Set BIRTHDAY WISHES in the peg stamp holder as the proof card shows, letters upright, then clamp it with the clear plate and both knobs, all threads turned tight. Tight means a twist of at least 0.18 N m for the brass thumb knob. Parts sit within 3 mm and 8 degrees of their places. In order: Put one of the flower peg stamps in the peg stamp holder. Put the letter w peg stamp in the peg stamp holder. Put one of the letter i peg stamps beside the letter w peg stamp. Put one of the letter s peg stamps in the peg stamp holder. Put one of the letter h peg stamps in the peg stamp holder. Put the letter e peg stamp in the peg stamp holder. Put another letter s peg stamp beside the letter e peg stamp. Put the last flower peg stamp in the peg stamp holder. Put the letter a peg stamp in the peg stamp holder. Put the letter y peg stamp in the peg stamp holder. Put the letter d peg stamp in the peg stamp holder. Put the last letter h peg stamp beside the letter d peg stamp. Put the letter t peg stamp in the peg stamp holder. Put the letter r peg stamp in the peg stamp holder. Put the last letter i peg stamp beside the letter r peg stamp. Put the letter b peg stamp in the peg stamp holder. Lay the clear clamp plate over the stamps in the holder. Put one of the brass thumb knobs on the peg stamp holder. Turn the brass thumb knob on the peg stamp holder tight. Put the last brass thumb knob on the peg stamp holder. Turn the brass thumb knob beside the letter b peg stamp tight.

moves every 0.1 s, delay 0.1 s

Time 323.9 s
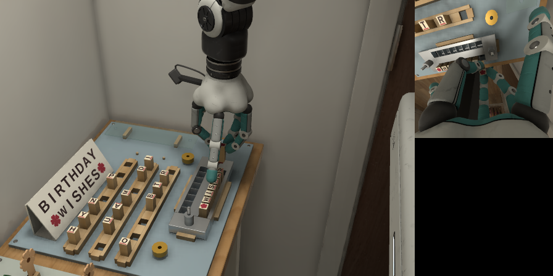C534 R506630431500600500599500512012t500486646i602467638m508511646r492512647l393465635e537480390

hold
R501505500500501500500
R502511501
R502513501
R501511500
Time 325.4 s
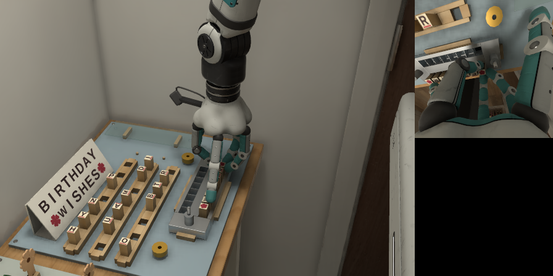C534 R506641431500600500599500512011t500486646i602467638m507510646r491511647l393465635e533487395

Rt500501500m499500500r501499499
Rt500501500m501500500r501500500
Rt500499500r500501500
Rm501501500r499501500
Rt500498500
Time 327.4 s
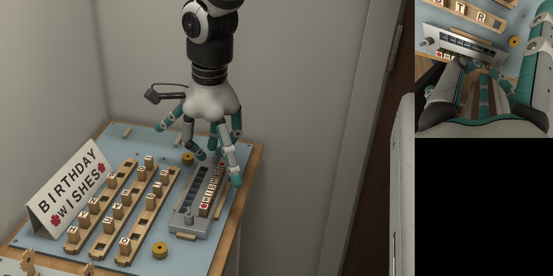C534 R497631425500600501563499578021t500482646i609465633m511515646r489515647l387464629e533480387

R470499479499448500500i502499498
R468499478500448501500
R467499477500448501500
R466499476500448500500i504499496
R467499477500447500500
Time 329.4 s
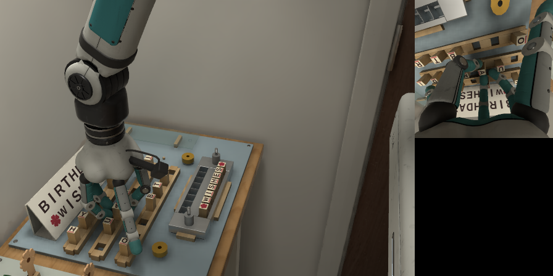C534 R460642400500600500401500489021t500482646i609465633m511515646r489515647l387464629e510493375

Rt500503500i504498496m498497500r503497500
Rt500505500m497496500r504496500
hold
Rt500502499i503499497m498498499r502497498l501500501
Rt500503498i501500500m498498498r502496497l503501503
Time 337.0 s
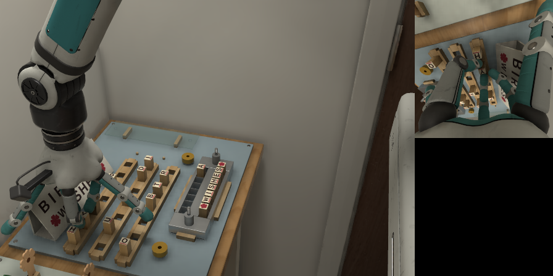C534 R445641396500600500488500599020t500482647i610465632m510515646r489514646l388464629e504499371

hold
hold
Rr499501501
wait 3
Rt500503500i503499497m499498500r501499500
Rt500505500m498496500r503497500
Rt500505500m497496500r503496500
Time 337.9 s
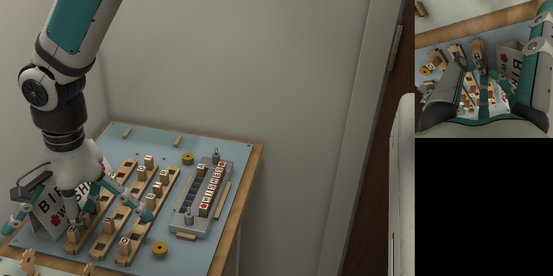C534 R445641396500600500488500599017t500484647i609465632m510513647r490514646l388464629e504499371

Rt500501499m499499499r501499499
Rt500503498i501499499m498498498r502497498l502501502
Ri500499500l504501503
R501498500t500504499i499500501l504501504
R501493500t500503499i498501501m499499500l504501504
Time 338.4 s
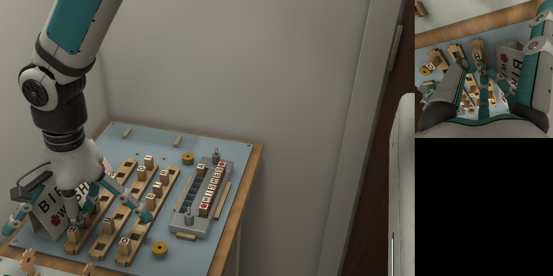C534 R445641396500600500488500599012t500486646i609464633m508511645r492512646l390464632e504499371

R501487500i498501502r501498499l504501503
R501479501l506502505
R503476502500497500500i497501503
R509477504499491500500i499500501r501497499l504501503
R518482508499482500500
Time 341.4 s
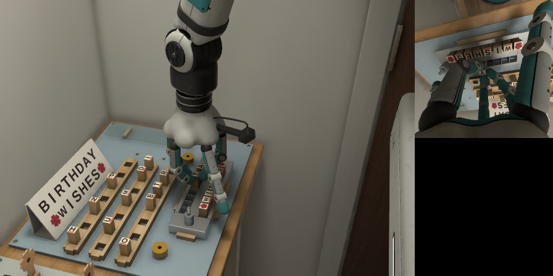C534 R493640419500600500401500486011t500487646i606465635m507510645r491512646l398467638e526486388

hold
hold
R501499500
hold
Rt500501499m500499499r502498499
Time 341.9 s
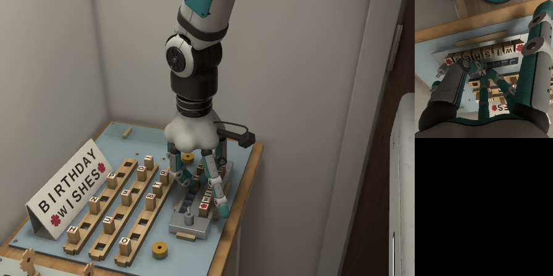C534 R493641419500600500401500486011t500487646i606465635m507510645r491512646l398467638e526487388

Rt500501500m500499500r501499500
Rt500499500m500501500r500501500
Rm500501500r499501500
Rt500499500m501502500
Rt500499500r499501500
Rt500498500m502502500r498502500
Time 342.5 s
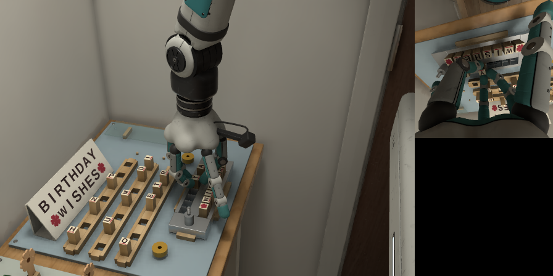C534 R493641419500600500401500486014t500485646i606465635m507511645r490513647l398467638e526487388

Rt500497500i501500499l498499499
Ri504499497m502502501r499501500l494498495
Rt500498500i505499496m502502501l492498494
R501498500i504499497l493498494
R501494500i504499496l494499495
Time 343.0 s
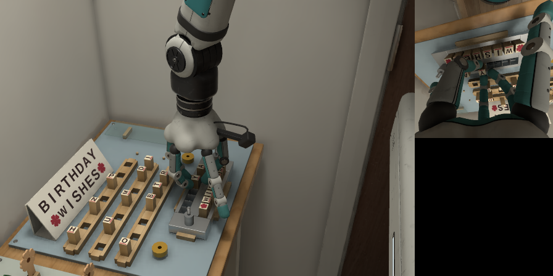C534 R493641419500600500401500486020t500482646i609465633m510514646r489515647l392465633e526487388

R501489500i503499497m501501501l497499497
R501483499i504499496l497499497
R501479499500502500500i504499496
R501480500500511500500
R501485502500522500500i502499498l497499497
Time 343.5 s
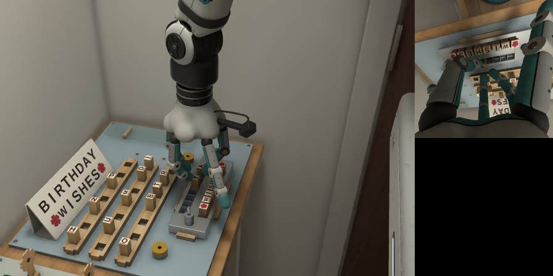C534 R493633419500600500401500489021t500482646i610465632m511515647r489515647l389464631e530481385

R502492503500535500500
R502497503500544500500
R502503503499543500500i504499496
R501507503499536500500
R501512502500522500500
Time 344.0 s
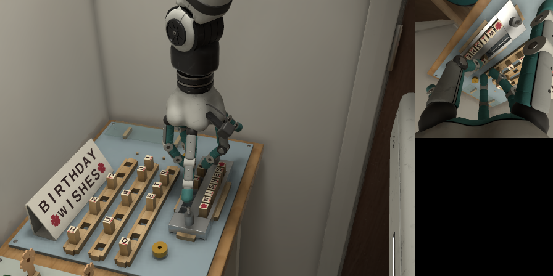C534 R494632420500600500416500554021t500482646i610465632m511515647r489515647l389464631e530481386

R501514500501509500500i502499498
R501516499500502500500
R501515500
R501512500i504499496
R501507500
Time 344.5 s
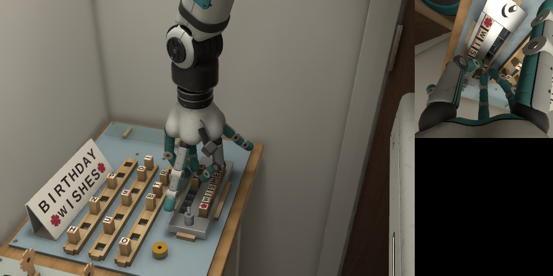C534 R494640421500600500424500565021t500482646i610464632m511515647r489515647l389464631e527486389

R501503499
hold
hold
hold
Rt500501500i503499497m499498500r501499500l498500498
Rt500504500m497496500r503496500
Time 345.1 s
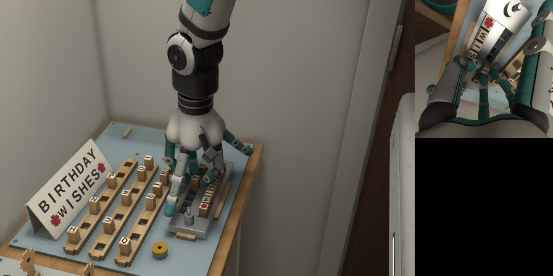C534 R494641421500600500424500565021t500482646i610465632m511515647r489515647l389464631e526487389

hold
Rt500501500m499499499r500499500l498499498
Rt500503498i501499499m497497498r502497498l499499499
Ri499500501m498497498l501500501
R501499500t500503499i498500502l503501502
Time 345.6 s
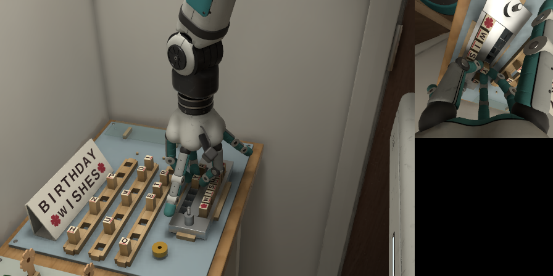C534 R494641421500600500424500565013t500485646i610464631m508512646r492511646l389464631e526487389

R501495500i497501502l503501503
R501490500i497501502
R501483500i498501502l504501503
R501479500i495502504r501500500l503501502
R501478501
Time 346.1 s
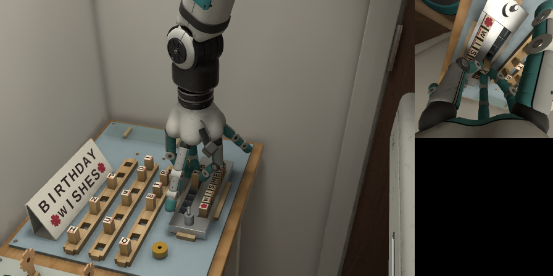C534 R494636421500600500424500565012t500486646i607465634m508512646r492511645l394466635e529483387

R503480504i498500501l503501502
R505486513i499500501l503501502
R507493521500499500500i499500501m498497498
R508499525
R507501524i502500499
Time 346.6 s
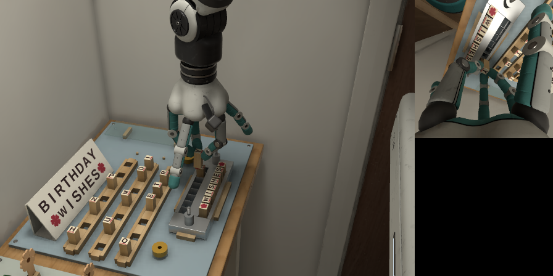C534 R496629427500600500423500564012t500486646i603466638m508512646r492511646l398467638e533481388

R505502516
R503501508
Ri502499498r501499499
hold
hold
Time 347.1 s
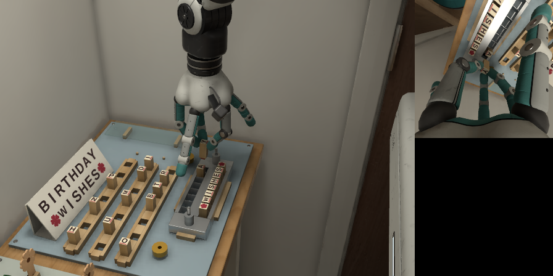C534 R498630433500600500423500564012t500486646i604466637m508512646r492511646l398467638e534482390

hold
R501506499500499500500
R501512499
R501513499
R501511499
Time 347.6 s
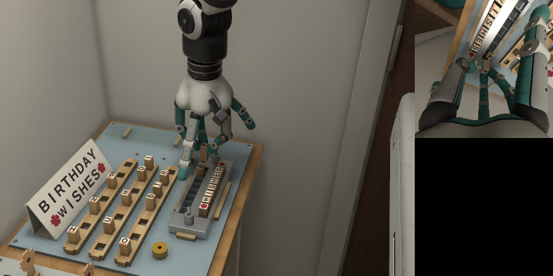C534 R498633433500600500423500563012t500486646i603466637m508512646r492511645l398467638e532485392

R501510499
R501509499
R500508500
R500507500
R500508499
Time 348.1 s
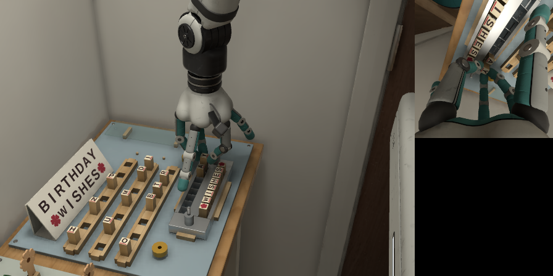C534 R497639433500600500423500563012t500486646i603466637m508512646r492511645l398467638e530488394

R500507499
R500504500
hold
hold
hold
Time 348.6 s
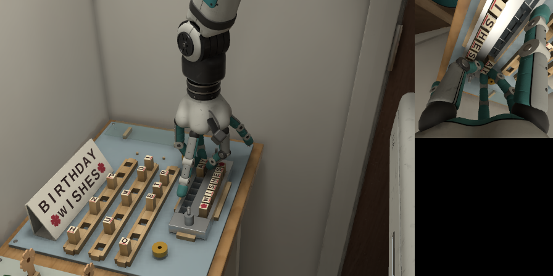C534 R497641433500600500423500563012t500486646i603466637m508512646r492511645l398467638e530490395

Rt500501499i502500499m499498499r500500501
Rt500501500i501500500m500499500r500499500
Rt500499500m500501500r500501500
Rt500499500m501501500r500501499
Rt500498500r499502500
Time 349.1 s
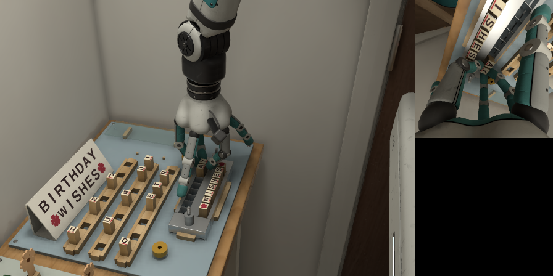C534 R497641433500600500423500563014t500485646i603467638m509513646r492511645l398467638e530490395

Rm501501500
Rt500498500m501501500
Ri505498496m501502500r499502500l495498497
R501496500r498502501l492498494
R501492500t500499500m501501500r498502501l492497494
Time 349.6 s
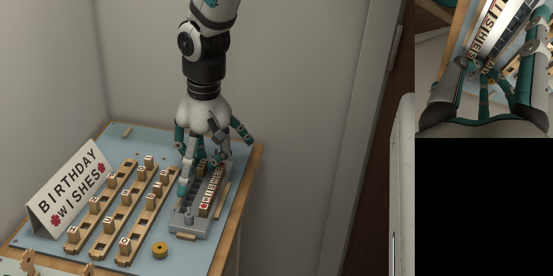C534 R497641433500600500423500563018t500483646i606466636m510514646r491513646l393465634e530490395

R501486499i504499496
R500481499i504499496l496499496
R496479498500496500500l497499497
R489481497500490500500i503499498
R477487494500481500500r500501500
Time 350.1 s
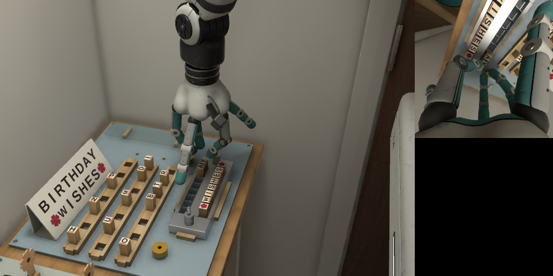C534 R495632433500600500419500558020t500482646i607465635m511515646r489514646l388464630e532484391

R464493491500472500500i504499497
R456498489500467500500i505498496
R453500489500465500500
R458502490500468500500
R467506492500474501500
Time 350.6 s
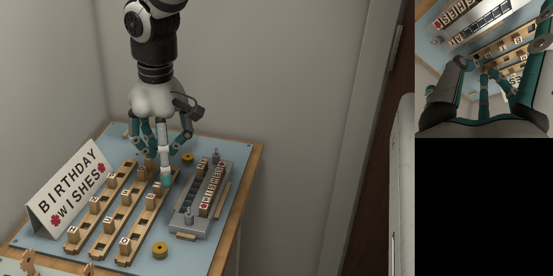C534 R473631428501600500400501504021t500482646i612464630m511515646r489515646l388463630e522489387

R480511495500483501500
R492514497500492501500
R498514499
R500514500
R501513500
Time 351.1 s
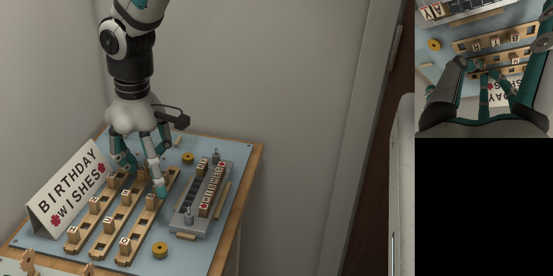C534 R467638426500600500401500488021t500482646i613463629m511515646r489515646l388463630e517495388

R502510500500500500500
R501505500
hold
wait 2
Rt500503500m498498500r502497500
Rt500504500m497496500r503496500
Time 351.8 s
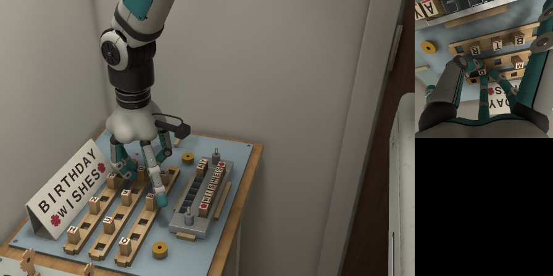C534 R467642426500600500401500488020t500482646i613463629m511514646r490515647l388463630e516497388

Rt500504500
Rt500502499i499500501m499498499r501498499
Rt500503498i496501504m499498498r501497498l504501504
Ri495502505m499498499l506502505
R501497500t500503499i494502505r502497499
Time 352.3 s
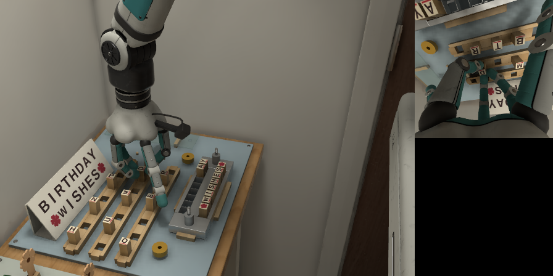C534 R467642426500600500401500488012t500486646i610464631m508510645r492512646l390464632e516497388

R501492500i496501503
R501486500i497501502l504502503
R501480499i496501503l504502503
R502477499i496502503m499499499
R505478499
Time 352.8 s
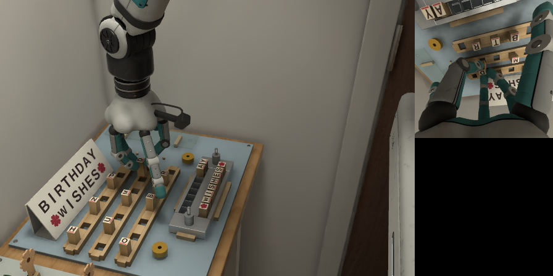C534 R467634426500600500401500488011t500486646i604466637m508510646r492512647l397467637e518492386

R513483499
R525489497
R536494496
R543498495
R543500495
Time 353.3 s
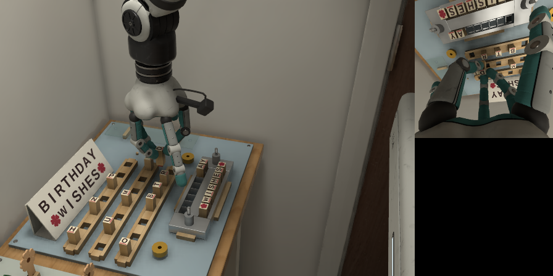C534 R482629425500600500401500488011t500486646i602467638m508510645r492512647l397467637e526484385

R539501495
R530502496500499499500
R518502498
R508501499
hold
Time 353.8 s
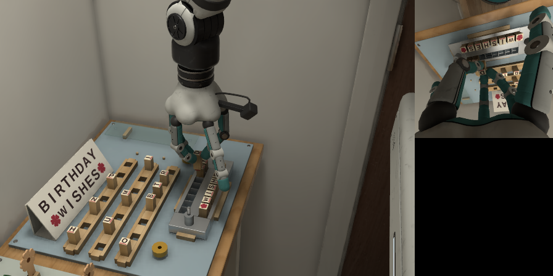C534 R494630423500600500401500487011t500486646i602467638m508510645r492512647l397467637e532480386

hold
hold
R500505500500502500500
R500511501500503500500
R500513501
R500511501500501501500
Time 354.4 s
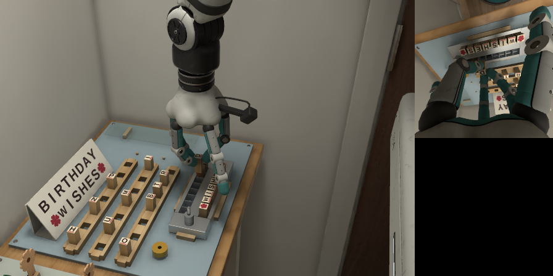C534 R494633423501600500401501490011t500486646i602467638m508510645r492512647l397467637e530483387

R501509500
R501508500
R501508499
R501508499t500502499m498500499r501496498l501500501
R501508499
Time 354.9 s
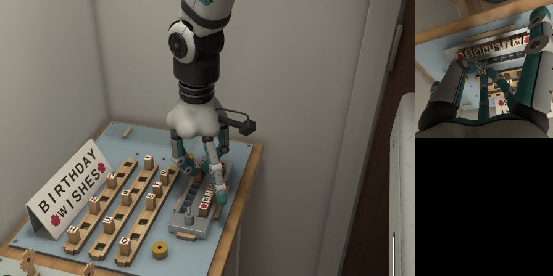C534 R494639424500600500400500491011t500486646i602467638m508510645r492512647l398467637e528486390

R502507499
R501504499
hold
hold
hold
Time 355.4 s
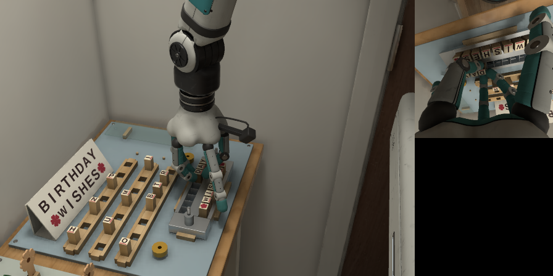C534 R494641423500600500400500491011t500486646i602467638m507510645r491511647l398467638e527488391

Rt500501500m499500500r501499499
Rt500501500m501500500r501500500
Rt500499500r500501500
Rm501501500r499501500
Rt500498500
Rm501502500r499501500
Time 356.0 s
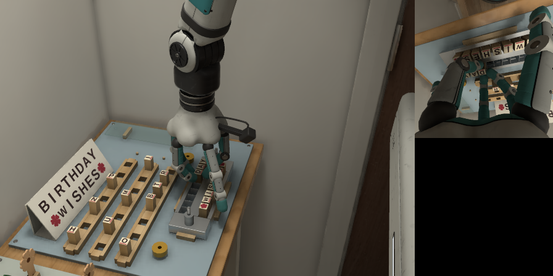C534 R494641423500600500400500491014t500484646i602467638m508511645r491513647l398467638e527488391

Rt500498500m501502500r499501500
Ri505498497m502503501r499502500l495498496
Rt500498500i507497494l492497494
Ri508497494m502502501l491497493
R501497500i506498495m501502501l493498494
R501492500i504499496
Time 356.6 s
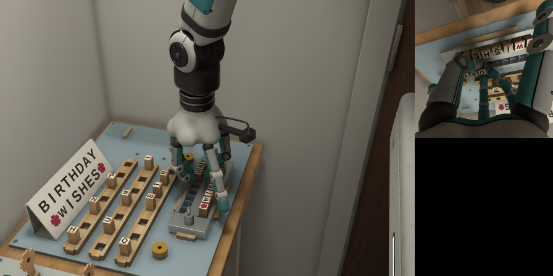C534 R494641423500600500400500491020t500482646i611464631m510514646r489515647l389464631e527487390

R501486499
R501481499l497499497
R496480496500506500500i504499496
R488481491500516500500i504499496
R477486484500525500500i504499496
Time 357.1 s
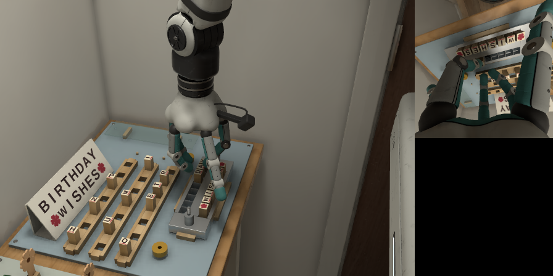C534 R492632421500600500400500501020t500482646i610465632m510515646r489515647l389464631e530482385

R466493477500532500500i504499496
R457498470500537500500i504498496
R452499465500538500500i504498496
R449499463500538500500
R447499462499538501500i503499497
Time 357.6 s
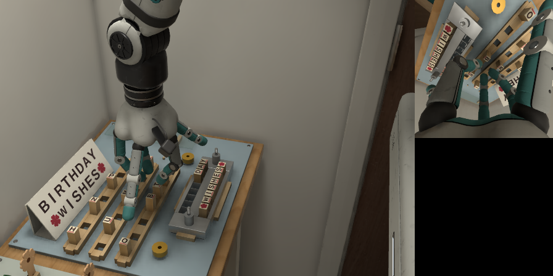C534 R469630406501600501421500562021t500482646i611464631m510515646r489515647l388464630e519484375

R449500464499538501500
R453500467500538501500
R460502472500536501500
R469506478499533501500
R481510486499524501500
